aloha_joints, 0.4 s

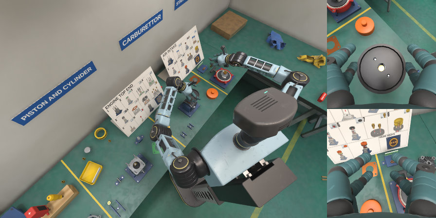R joints 71 78 -79 104 -120 40 -57, 602 -379 252, 74 7 -67, 9 -100 0, 32, tips 19 -24 131, 19 24 131, -19 24 131, -19 -24 131. L joints 50 1 -48 72 -105 84 -150, 458 -132 201, -24 -65 -72, -94 34 0, 85, tips 18 51 131, 19 -50 131, -19 -51 131, -19 51 131. Torso joints 793. Base. Camera 56 337 1144, 38 -22 -90, -49 -87 0
[0.873, 0.017, -0.842, 1.252, -1.825, 1.468, -2.611, 0.76, 0.018, 0.051, 0.131, 0.019, -0.050, 0.131, -0.019, -0.051, 0.131, -0.019, 0.051, 0.131, 1.237, 1.361, -1.380, 1.811, -2.093, 0.691, -0.990, 0.28, 0.019, -0.024, 0.131, 0.019, 0.024, 0.131, -0.019, 0.024, 0.131, -0.019, -0.024, 0.131, 0.793, 0.000, 0.000, 0.000]

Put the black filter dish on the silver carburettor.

[0.861, 0.019, -0.850, 1.239, -1.828, 1.452, -2.630, 0.76, 0.018, 0.051, 0.131, 0.019, -0.050, 0.132, -0.019, -0.036, 0.131, -0.019, 0.036, 0.132, 1.237, 1.361, -1.380, 1.811, -2.093, 0.691, -0.990, 0.29, 0.019, -0.025, 0.131, 0.019, 0.024, 0.131, -0.019, 0.024, 0.131, -0.019, -0.024, 0.131, 0.793, 0.000, 0.000, 0.000]
